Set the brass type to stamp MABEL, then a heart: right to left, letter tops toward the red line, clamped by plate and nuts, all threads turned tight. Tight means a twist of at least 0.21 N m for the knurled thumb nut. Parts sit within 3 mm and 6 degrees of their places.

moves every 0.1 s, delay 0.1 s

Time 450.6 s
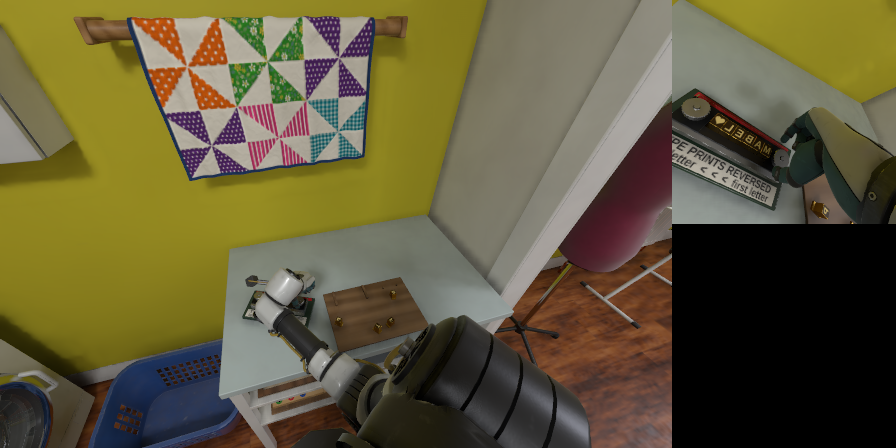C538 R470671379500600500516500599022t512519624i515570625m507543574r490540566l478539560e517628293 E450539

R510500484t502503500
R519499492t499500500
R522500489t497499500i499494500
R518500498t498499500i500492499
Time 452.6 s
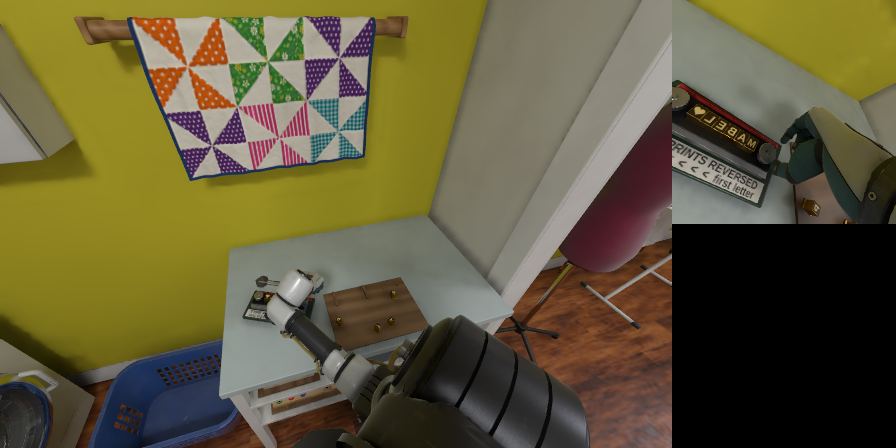C538 R477671380500600500517500599018t514523624i515568625m507543574r490540566l478539560e524628292 E450539

R478498501
R478498495t508502500
R483498481t512507500
R495499476t510510500
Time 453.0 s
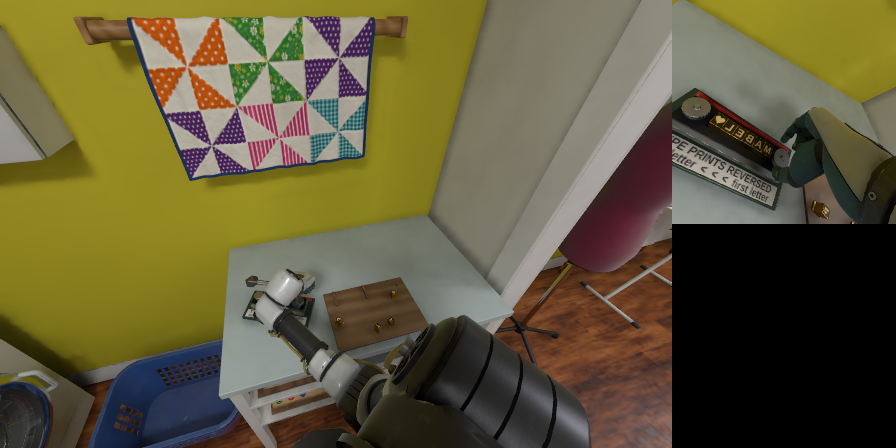C538 R470671379500600500516500599022t512519624i515570625m507543574r490540566l478539560e517628292 E450539

R511500485t502503500
R519499492t498500500
R522499489i500494499
R518499498i500492499
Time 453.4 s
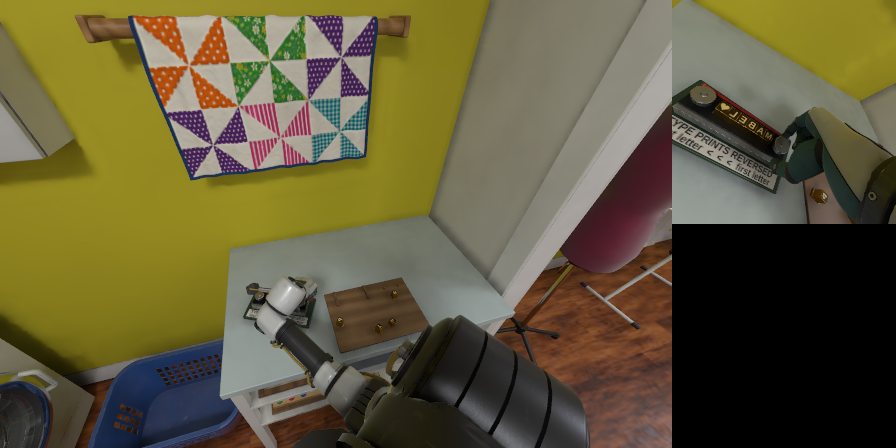C538 R475671373500600501516499599020t516525624i515576626m507543574r490540566l478539560e521629286 E450539

R512499520i500491499
R502498529i500497500
R491499516i500501500
R482500503
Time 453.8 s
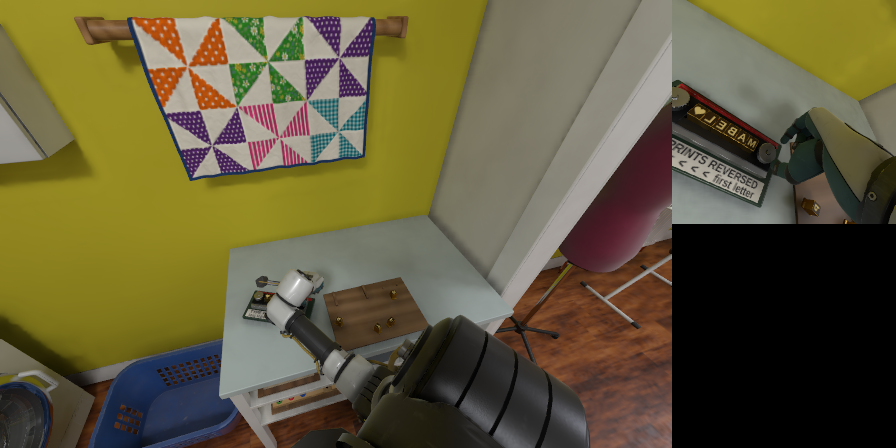C538 R478671380500600501517499599017t515524624i515568625m507543574r490540566l478539560e524628292 E450539

R478499502
R478498495t508502501
R482498480t514505501
R492498476t516508501
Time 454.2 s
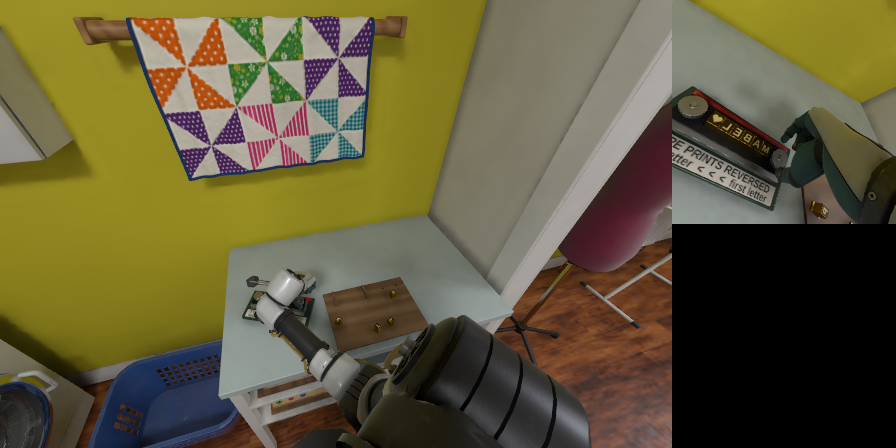C538 R472671380501600500516500599024t504518624i515570625m507543574r490540566l478539560e517628293 E450539

R509500484t504503500
R519499492t499500500
R523500490t497499500i499495500
R521500498
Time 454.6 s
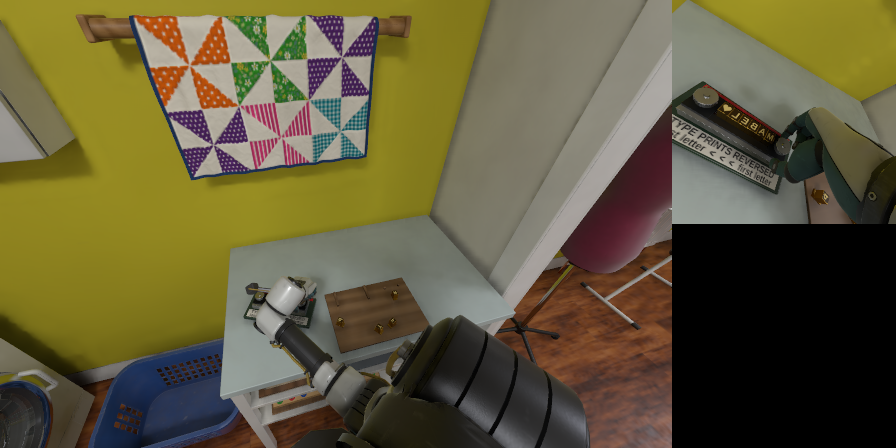C538 R474671374500600501516499599021t517524625i516577626m507543574r490540566l478539560e521629286 E450539

R513499519i500491499
R502498529i500496500
R490499516i500500499
R482499503i500502500
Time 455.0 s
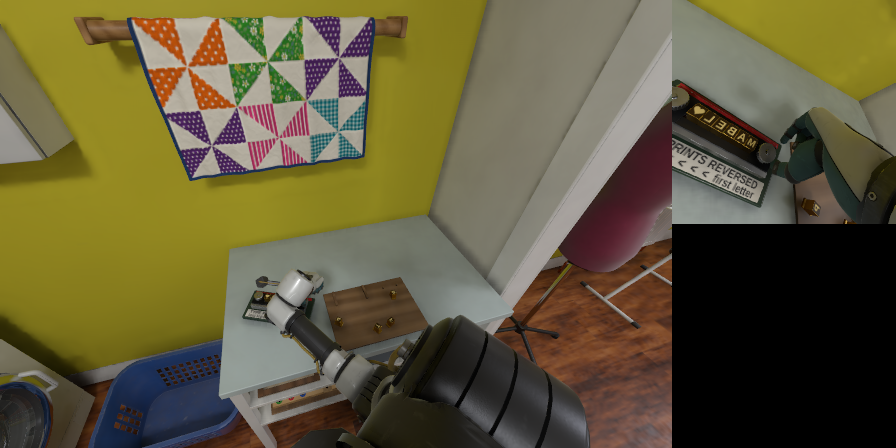C538 R477671381500600500517500599018t515523625i515568625m507543574r490540566l478539560e523628292 E450539

R478498502
R478498495t508501500
R481498480t514503500
R491498475t517506500
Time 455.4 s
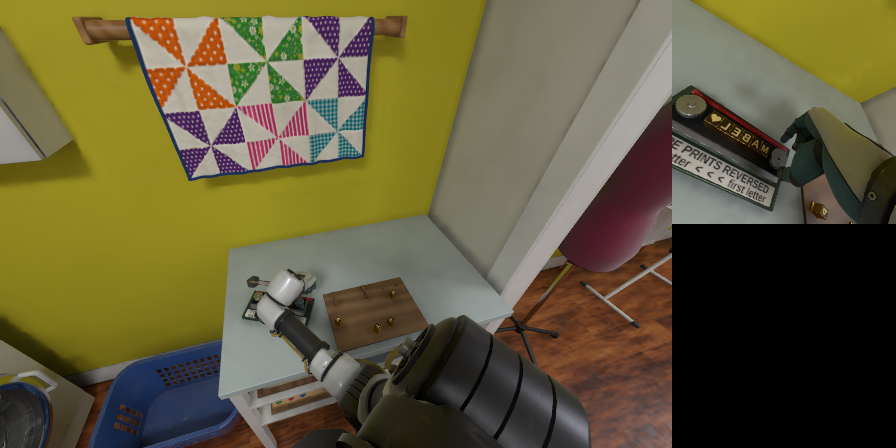C538 R472672380501600500516500599022t502520623i515570625m507543574r490540566l478539560e517628292 E450539

R508499484t507503500
R519499492t500500501
R523500490t497499500i499494499
R517500494t497499500i499492499
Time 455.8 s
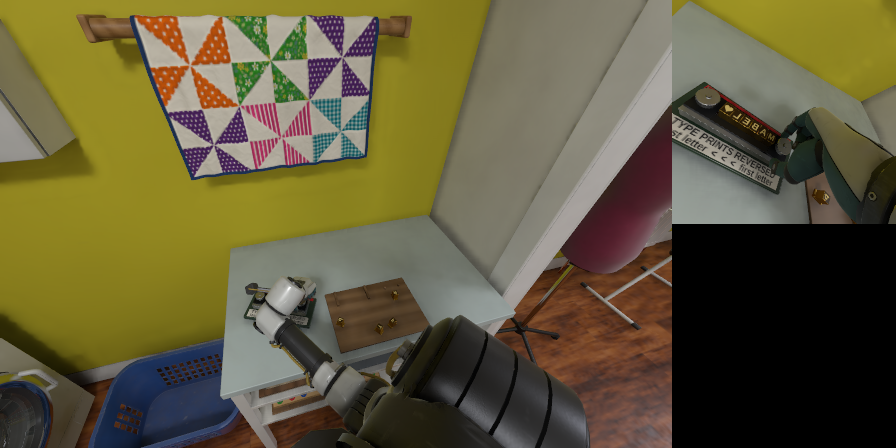C538 R473671374499600501516499599020t518524624i517576626m507543574r490540566l478539560e521629286 E450539

R498499508i499490499
R488498516i500493499
R490498511
Ri501498500
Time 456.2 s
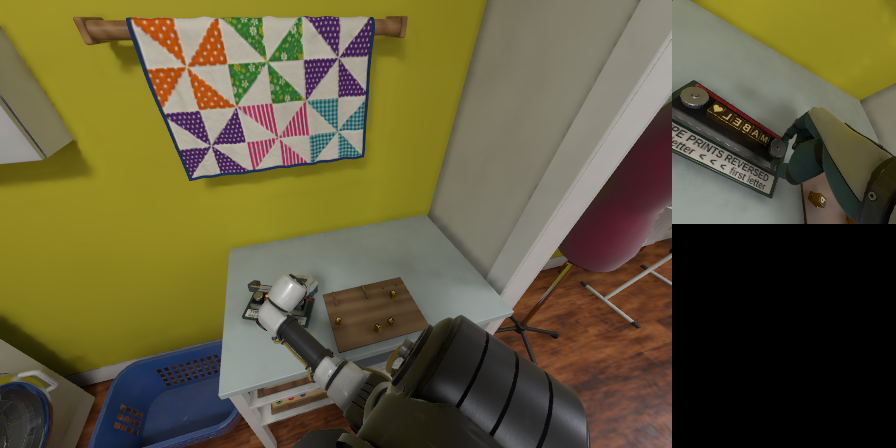C538 R473671377500600500517500599017t515524624i515567625m507543574r490540566l478539560e519629289 E450539

Ri500502500
Ri500503500
Ri500503500
hold
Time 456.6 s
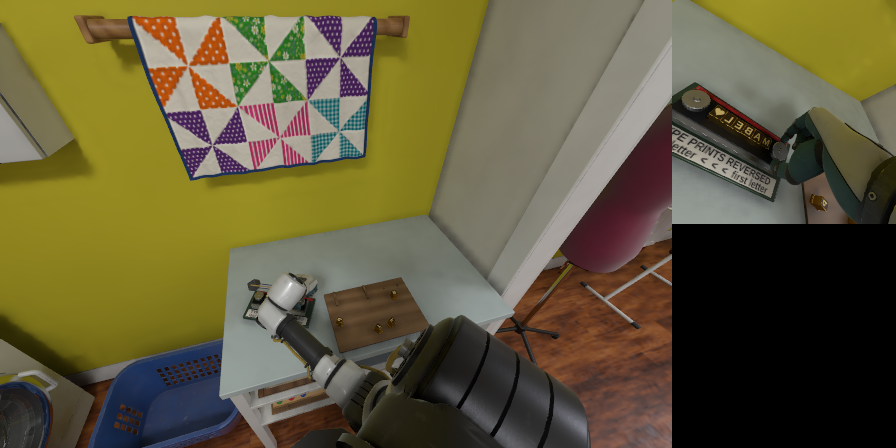C538 R473671377500600500517500599018t515524624i515569625m507543574r490540566l478539560e520629290 E450539

R499499499500497500500t500499500i500502500
R499499499500490500500
R500499499500482500500
R500498499500475500500
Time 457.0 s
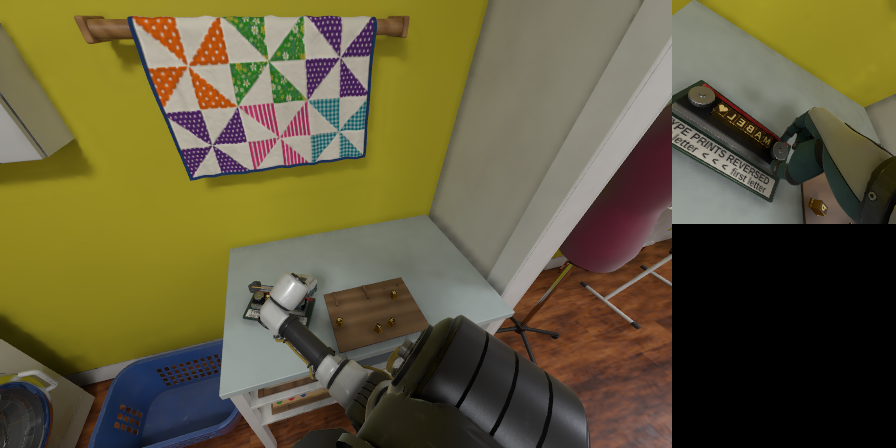C538 R473671377500600500507500600019t515523624i515571625m507543574r490540566l478539560e521629289 E450539

R500498499500472500500
R500498499500471500500
R500498499500475500500
R500498499500481501500
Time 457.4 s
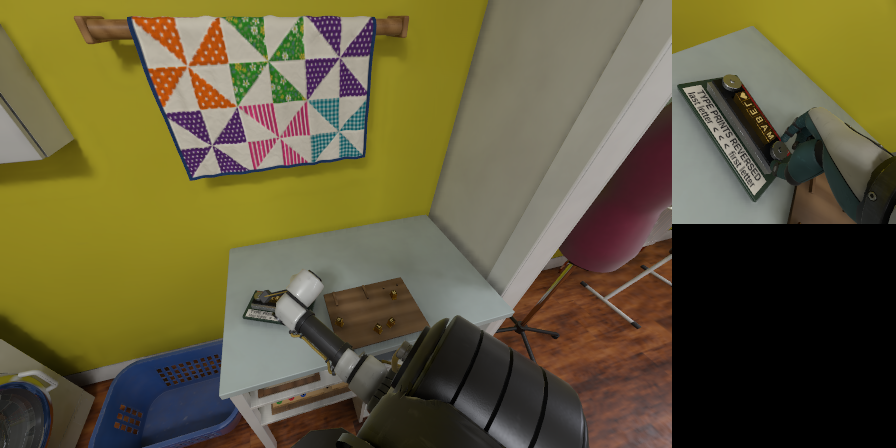C538 R473671377501600500469500595020t515523624i515571625m507543574r490540566l478539560e530629291 E450539

R499498499500488501500
R499499499
hold
hold
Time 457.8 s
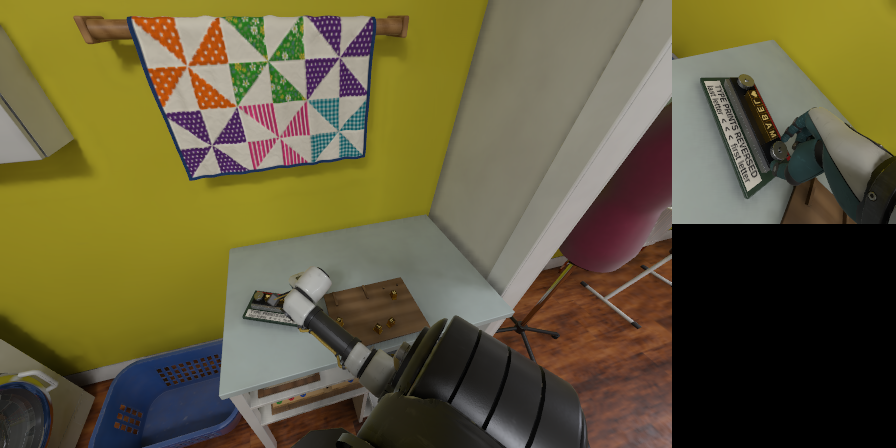C538 R473671377500600500455500589020t515523624i515571625m507543574r490540566l478539560e535627293 E450539

hold
hold
R500499500
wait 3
R498498499500501500500t500505500i500497500
R498498499500503500500
R498498498500504500500i500497500
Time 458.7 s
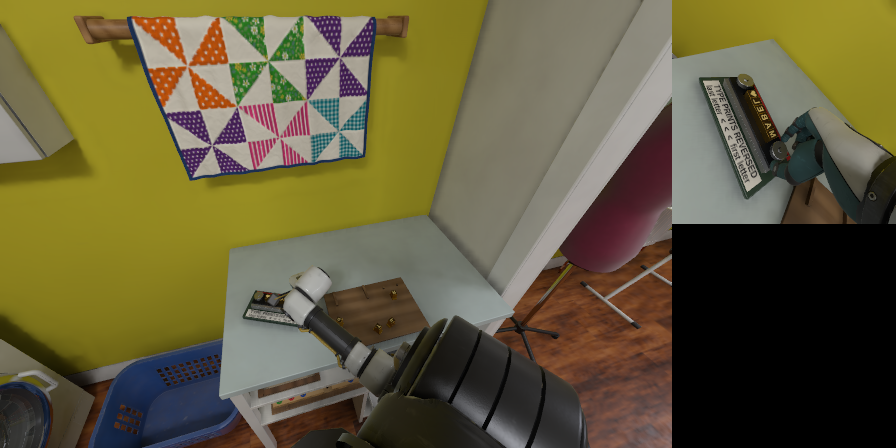C538 R473671377500600500456500590019t515523624i515571625m507543574r490540566l478539560e535627293 E450539

R499499499500506500500t500499500i500497500
R499499499500510500500i500497500
R499499499500514500500i500497500
R499498499501516499500i500497500
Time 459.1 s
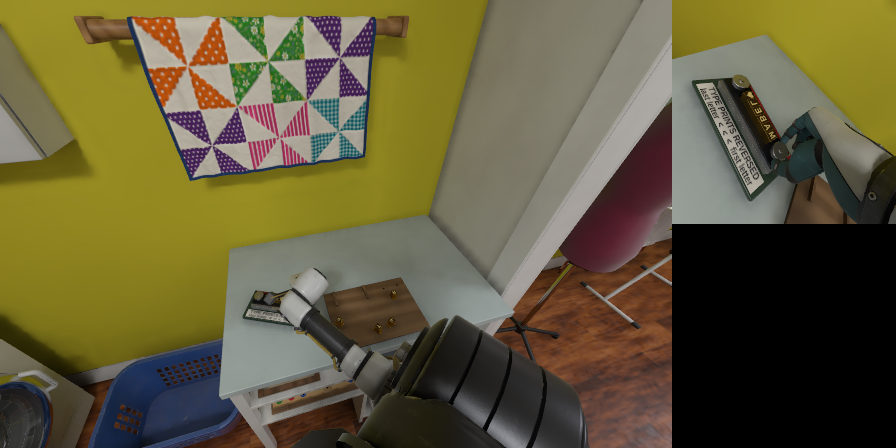C538 R473671377500600500464500593015t515525624i515567625m507543574r490540566l478539560e533628292 E450539

R499498499501517499500i500501500
R500499499500518500500t501509498i501493498m500500499r500500499l501500499
R500499499500517500500t502521494i503481494m500500497r500500497l501500497
R500498499500517500500t503532489i505471488
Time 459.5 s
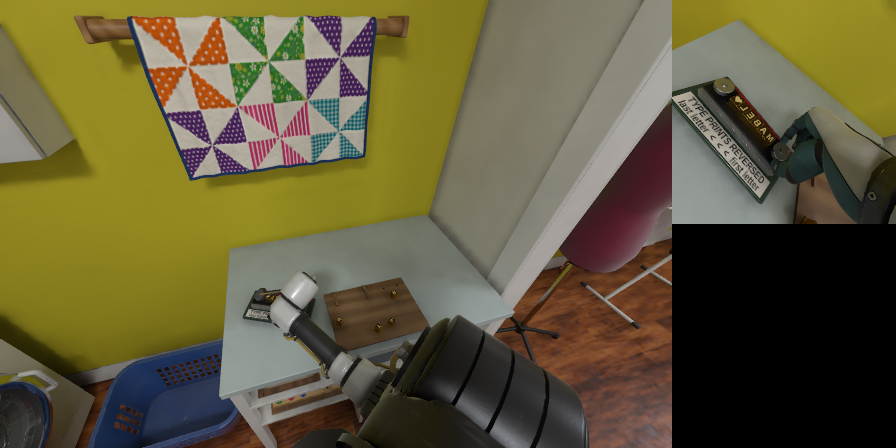C538 R473671377500600501484499599015t515525624i515566625m507543574r490540566l478539560e527629290 E450539

R500498499500517500500t504532488i504470487m500500497r500500497
R501498499500517499500t506532488i505470487m500500497r500500497l500500498
R501498499500518499500t507532487m500500497l500500498
R500498499500518500500t508532487m500500497r500500497l501500498
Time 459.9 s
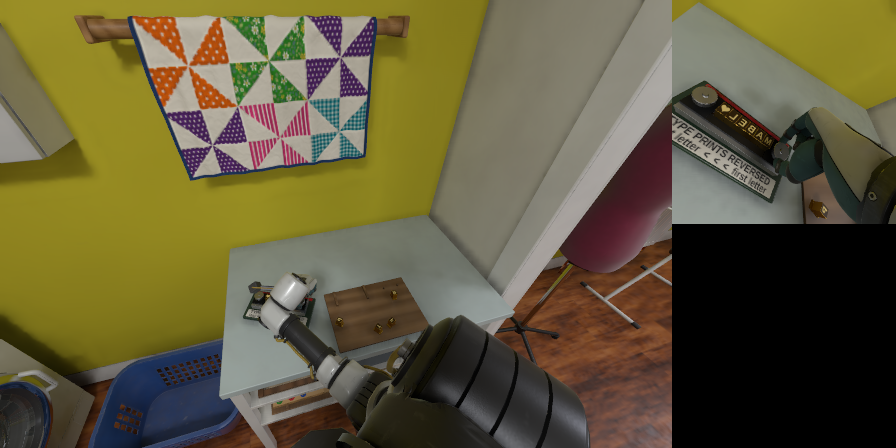C538 R473671377500600500512500599011t512528624i518564625m507544570r490540562l479539557e521629289 E450539

R500498499500516500500m500500497r500500497l501501498
R501498499500511499500
Rt510532487m500500497r500501498l500500498
Rm500500497r499501498l500500498
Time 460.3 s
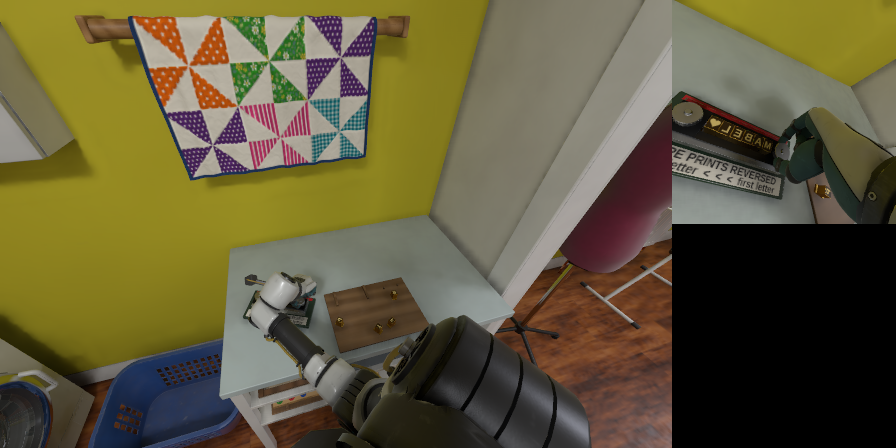C538 R473671377500600500533500594010t513529624i518563625m507544566r491540559l479540554e515628290 E450539

hold
hold
R502498498500505500500m500501499r500501499l500501499
R502498498500511500500
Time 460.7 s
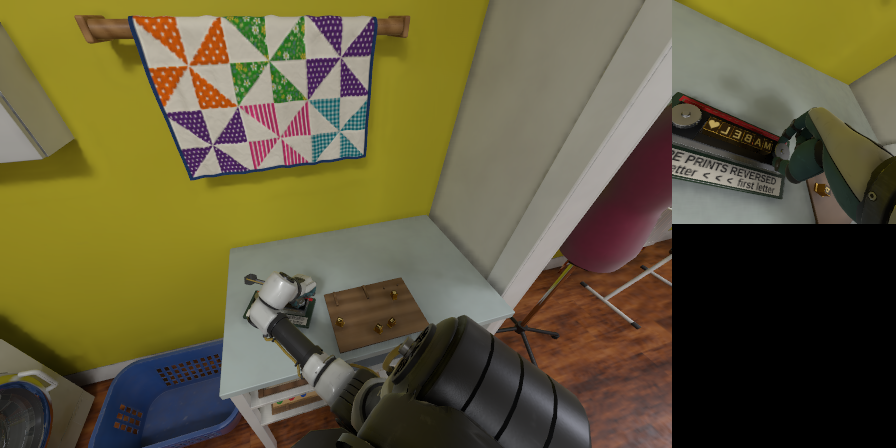C538 R473671377500600500534500594010t514529624i518563625m507544564r490541557l479540552e515628290 E450539

R502498498500515500500
R502499498500515500500t508531488r500502499
R502498498500515499500
R502498498500515499500
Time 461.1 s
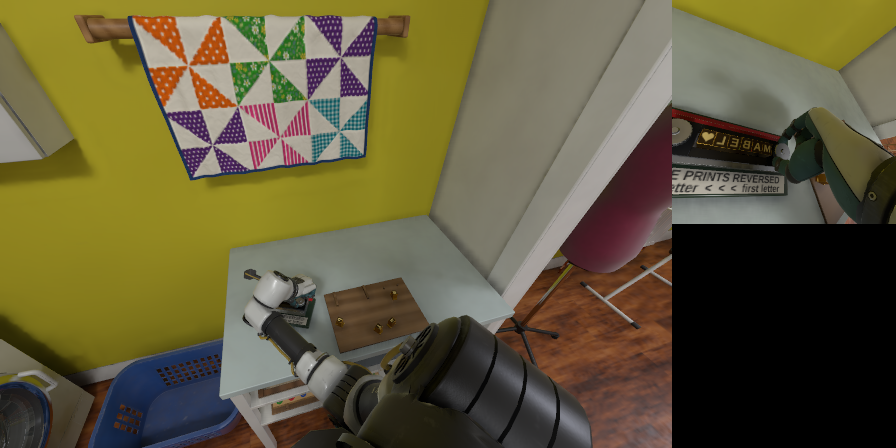C538 R473671377500600500550500587010t514529624i518563625m507545563r490542556l478541551e511627291 E450539

R502499498500515500500
R502499498500515500500
R502498498499515500500
R502498497499514499500
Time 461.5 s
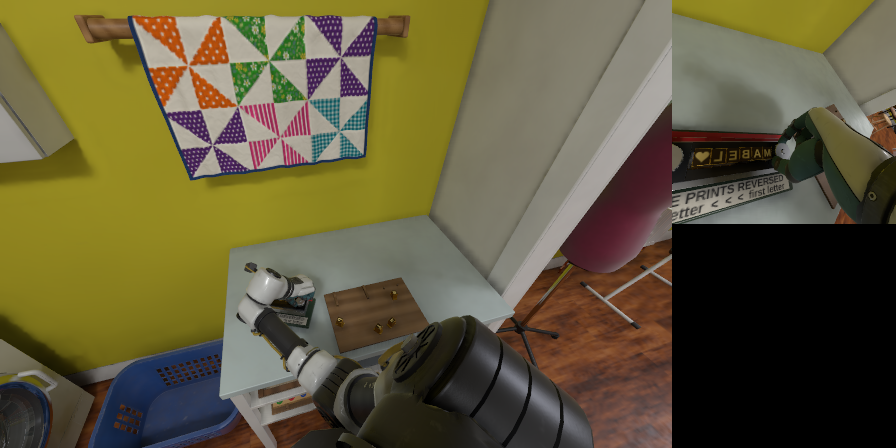C538 R473671377500600501565499576010t515529624i518563625m507545563r490543556l478541551e506625294 E450539

R502498497499510499500
Rt509531487
R502498497500501500500
hold
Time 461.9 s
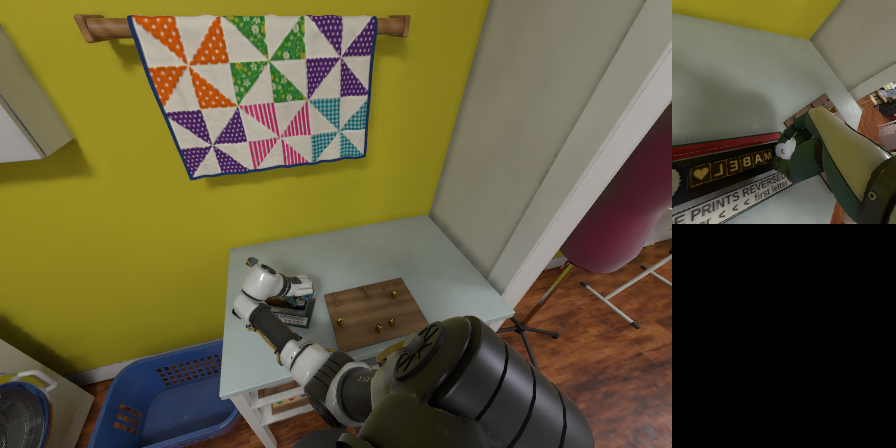C538 R473671377501600500576500565010t515529624i518563625m507545563r490543556l478541551e503623296 E450539

hold
R502498497499497500500t504516495i500485495
R502497497499493500500t499500500i500499500
R502496497500491500500t499498500i500502500
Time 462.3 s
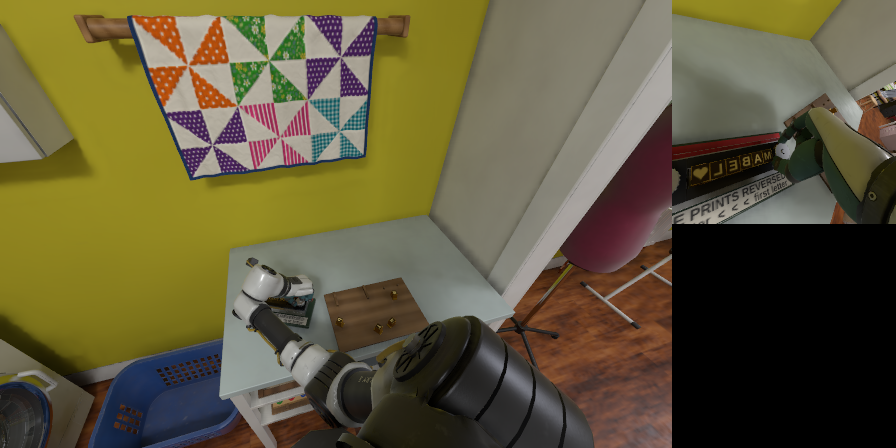C538 R473671377500600500575500566010t516529624i518563625m507545563r490543556l478541551e503623296 E450539

R501496497500491500500t500496500i501504500
R501497498500489500500
R500498499500484500500
R500500499500477500500t499497500i499501500m500500502r500499501l500499501
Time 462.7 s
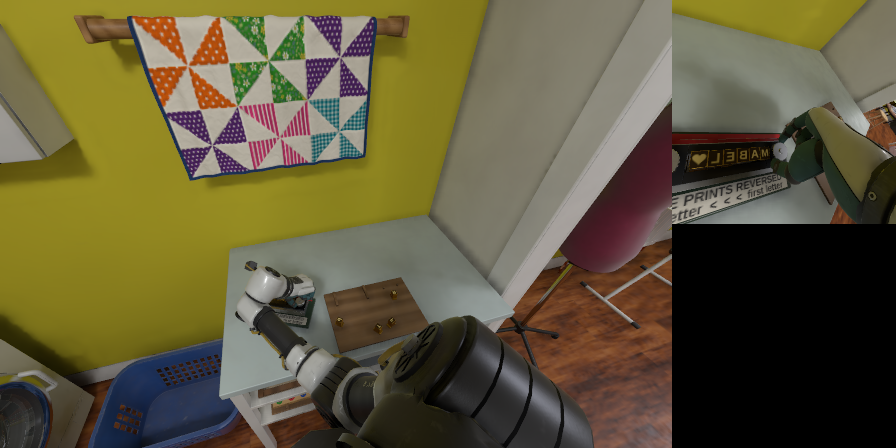C538 R473670377500600500565500576016t516525624i519568625m507545563r490543556l478541551e506625294 E450539

R500500500500471500500i499500500m500499503r500498502
R500500499500466500500i498501500m500500506r500499504l500499503
R500499499500465500500i498502500m500500506r500497504
R500499499500467500500i497502500m499500506r500499506l501499506
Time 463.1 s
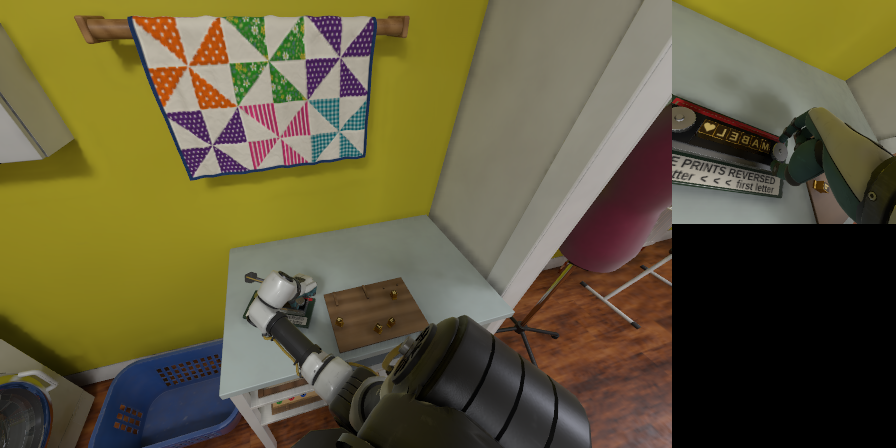C538 R473671377501600500531500595019t515522624i518568625m507544566r490541558l478540553e515628290 E450539

R500499499500470501500m499499505
R499499499501476501500i499501500r500500504
R500498499501483500500m500500502l500500502
R499499498500491500500r500500502
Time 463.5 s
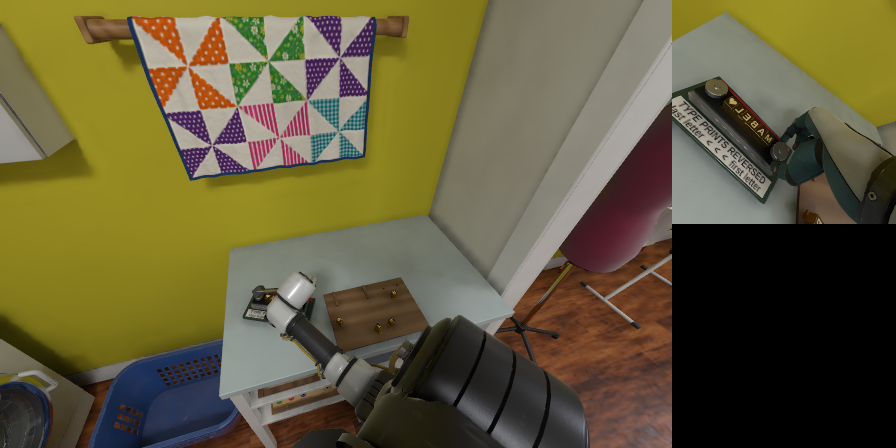C538 R473671377500600500490500599020t515522624i515571625m506543573r490540564l479539558e526629290 E450539

hold
Rt500501500m500500501
hold
hold
R501498500500502500500t500504500i500496500
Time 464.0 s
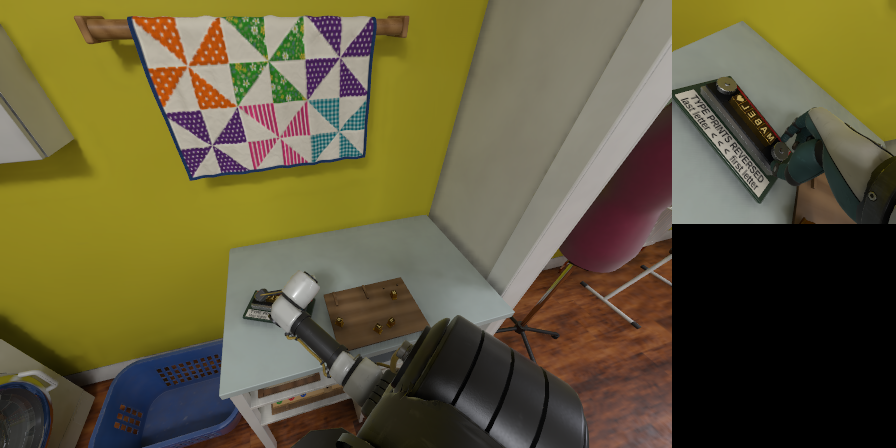C538 R473671377500600500482500598020t515523624i515571625m506543574r490540566l479539559e528629290 E450539

R501498500500503500500
Rt500504500i500496500
Rt500499500i500495500
Rt500498500
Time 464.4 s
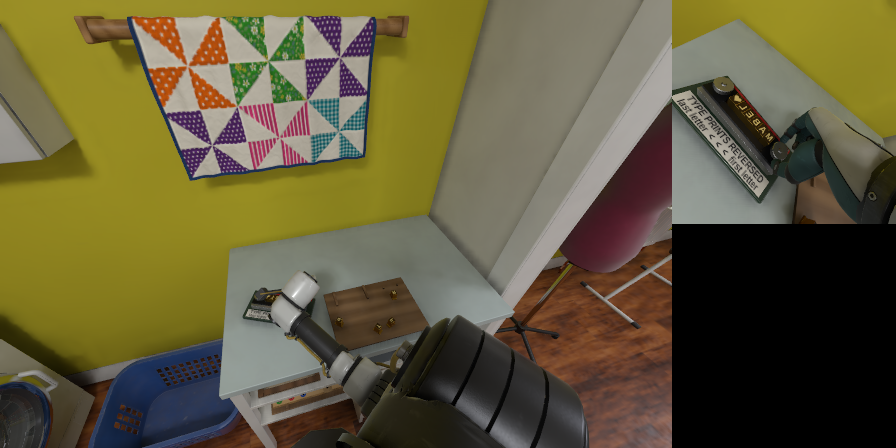C538 R473671377500600500484500599016t515525624i515568625m506543574r490540566l479539559e528629290 E450539

Rt500499500i499500500
Rt501512498i501489497m500500499r500500499l500500499
Rt502521495i503482494m500500497r500500497l501500497
Rt501516496i502486495
Rt501516496i502485495m500500497r500500497
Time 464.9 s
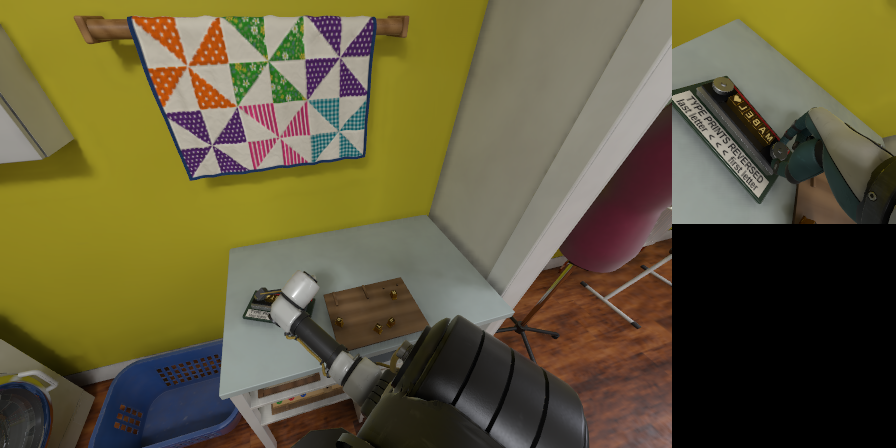C538 R473671377500600500484500599013t515526624i515565625m506543574r490540565l478539559e528629290 E450539

R499498500500502501500i502484495m500500497r500500497l501500498
R499498500500505501500t502516496m500500497l500500498
R499498499500510500500t502517495m500500497r500500497l500500498
R499498499500514500500t502518495i503484495m500500497r500500497l500500498
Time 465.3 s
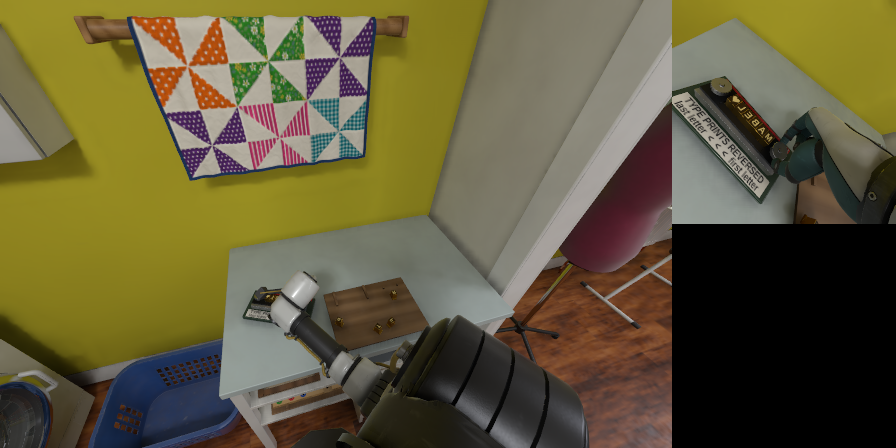C538 R473671377500600500486500599013t515526624i515564625m506543570r491540561l479539556e527629290 E450539

R499498499500515500500i503483495m500500497l500501498
R500498499500516500500t504519495m500500497r499501498l500501498
R500498500500517499500t504515496i501486496m500500497l500501498
R500498499500517499500t506517495i502485495m500501498r500501499
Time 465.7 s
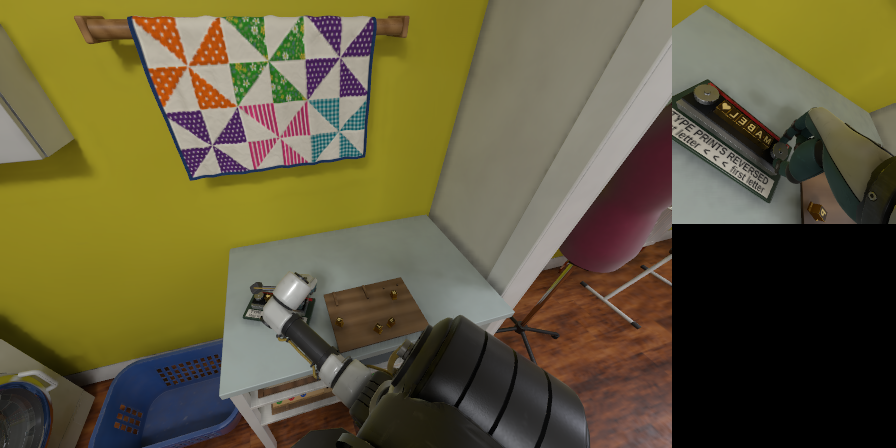C538 R473671377499600500508500600012t512527624i516564625m506543565r490540558l479540553e522629290 E450539

R500498499500516500500t507521494i502482494r500501499l500501499
R500498499500516500500t508524492i503479492m500501499
R500498499500516500500t509527491i503476491m500501499r500501499
R499498499500516500500t511530489i504474489r500501499
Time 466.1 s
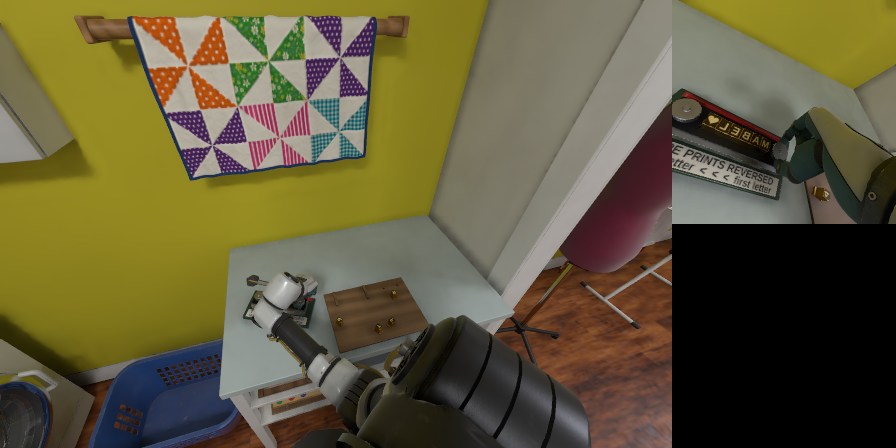C538 R473671377500600500531500595011t510527624i516563625m506544563r490541557l478541551e516628290 E450539

R500498499500511499500t512533487i505471487
Rt514533487r499501499
Ri505472487
Rt515533487
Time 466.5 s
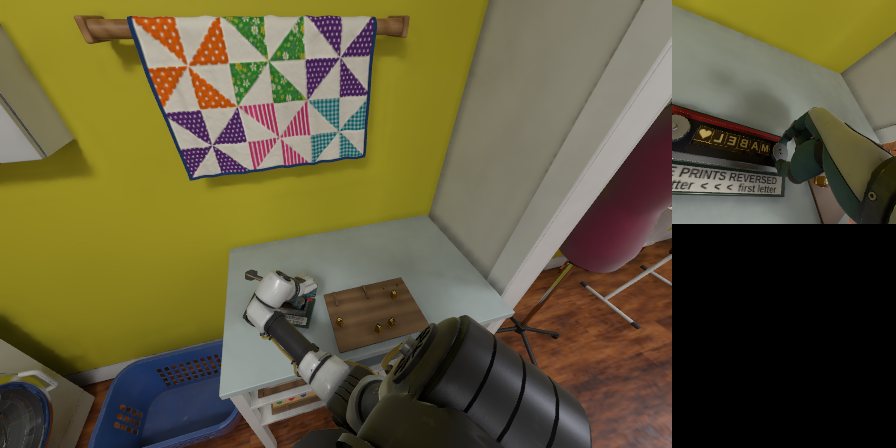C538 R473671377500600500545500589011t508528624i517562625m506545562r490542556l478541551e512627291 E450539

hold
hold
R500498498t516534486i505473488
hold
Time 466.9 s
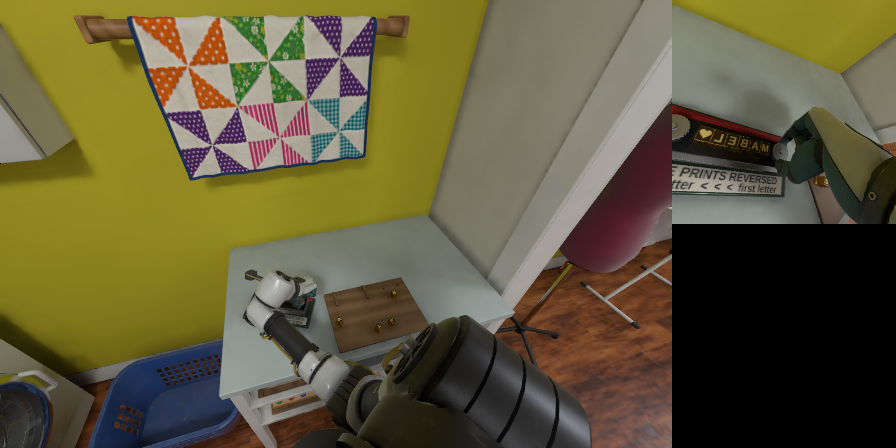C538 R473671377500600500544500590011t509528624i515562625m506545562r490543556l478541551e512627291 E450539

hold
R499498498
Rt516533486i504472487
hold
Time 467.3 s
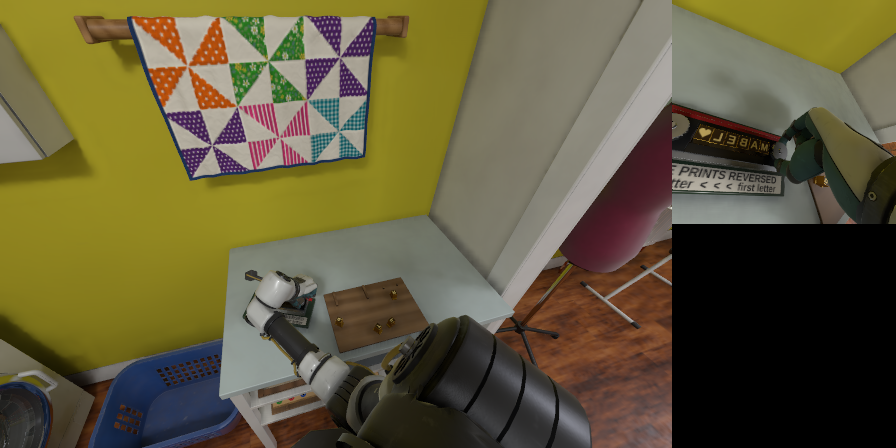C538 R473671377500600500544500590011t510528624i517563625m506545562r490543556l478541551e512627291 E450539

hold
R500498498500505500500i505473488
R500498499500509501500
R499498499500511500500
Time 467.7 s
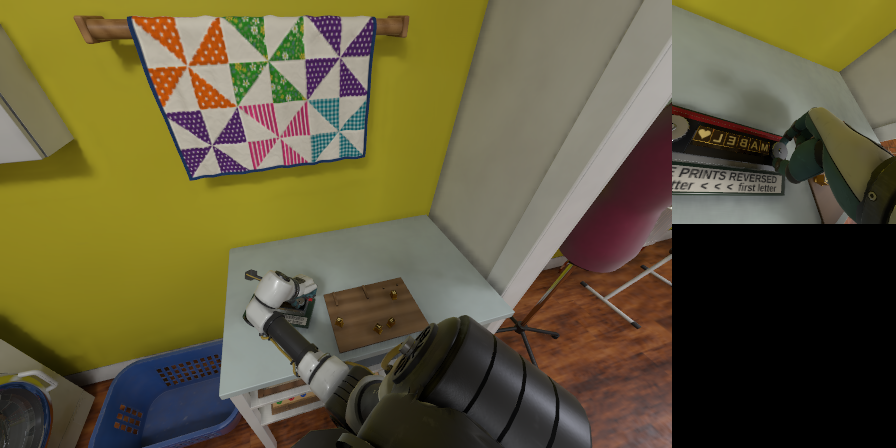C538 R473671377500600500546500589011t514528624i515563625m506545562r490543556l478541551e512627291 E450539

R499498499500510500500t513533486i504471487
R499498499500507500500
hold
hold
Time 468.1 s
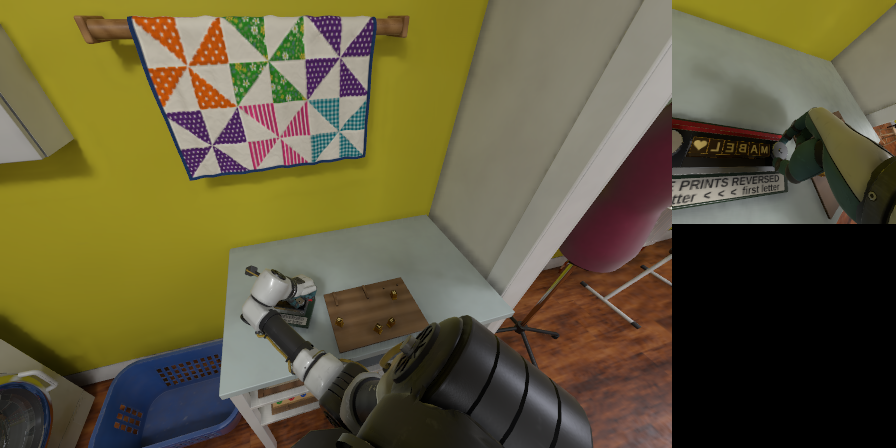C538 R473671377500600500557500582011t514528624i516563625m506545562r490543556l478541551e509626292 E450539

R499497499500497500500t511525491i503478491
R499496499500494500500t504509498i501492498
R500496499501493500500t500499500i500501500
R499494499501493500500t499497500i500503500
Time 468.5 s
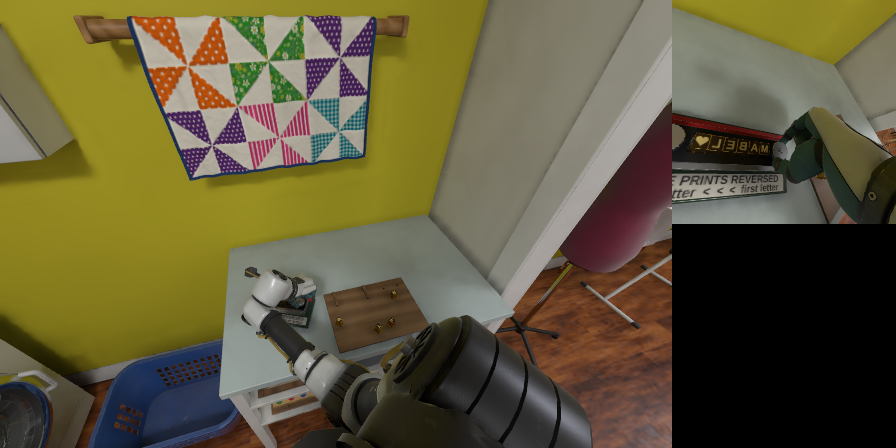C538 R473671377500600500552500586012t514528624i516564625m506545562r490543556l478541551e510627292 E450539

R496485500500493500500t500495500i500504500
R491478501500491500500t501488500i500511500m500499505r500500503l500500503
R480481503500484500500t501491500m500498507r500499504l500499503
R470489504500476500500t501495500i499506500m500499508r500498507l501497504
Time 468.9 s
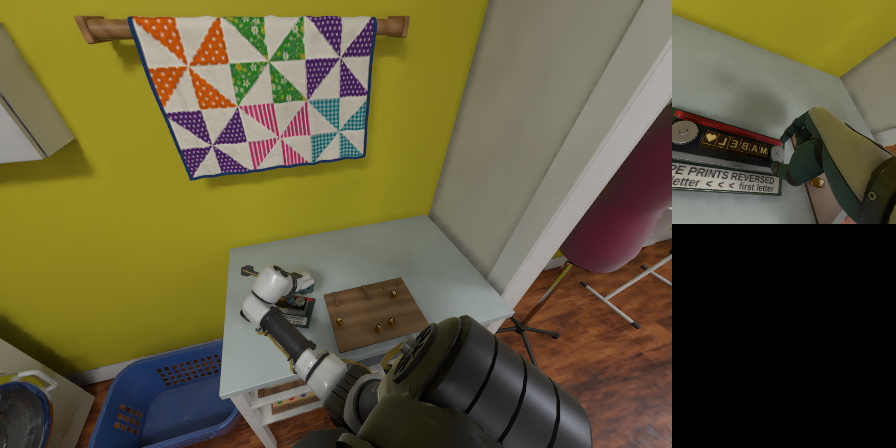C538 R471666377500600500543500590020t514522624i516570625m506545563r490543556l478541552e511627292 E450539

R464494505500472500500m500500506r500499504l501498505
R463497505500471500500m500500505r500501504l500500503
R462497505500470500500r500500502l500501503
R462497504500470501500r500500502l501500502
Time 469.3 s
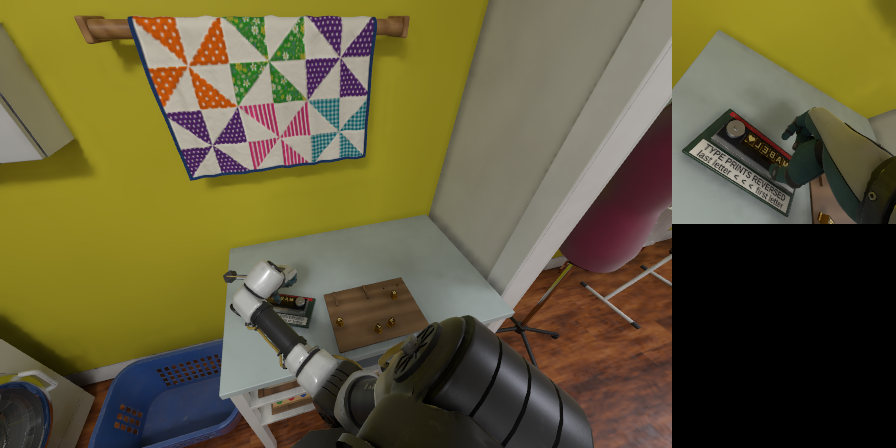C538 R456664380500600500502500600028t515517624i515576625m506543573r490542563l478539557e506625293 E450539

R463497504500470501500l501500501
R466499504501473501500r500500501l501500501
R475504503501480500500r500499501l500500501
R484508501500488500500
